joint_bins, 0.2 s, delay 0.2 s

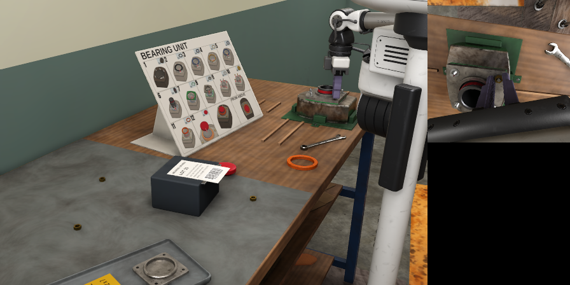R joints 91 111 -93 97 -70 85 141, 628 -344 945, 0 0 -100, -68 73 0, 16. Torso joints 580. Base. Camera -245 845 1360, 72 -58 -38, -63 -78 0

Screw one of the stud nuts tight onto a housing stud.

128 121 135 128 121 135 58 45 128 128 128 128
